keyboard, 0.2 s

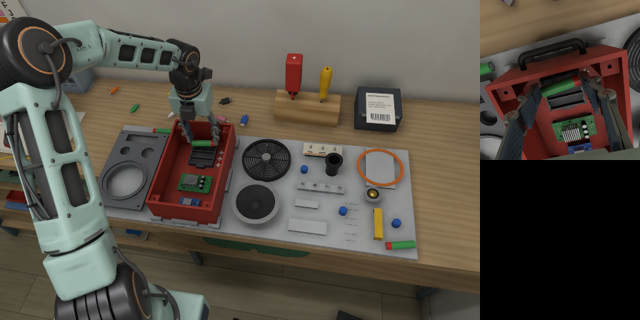R -177 782 627, 0 100 0, 98 0 -18, 64. Base. Camera 862, -7 82 57, 100 9 0

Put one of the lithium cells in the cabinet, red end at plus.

> d1 r2 e2 x6
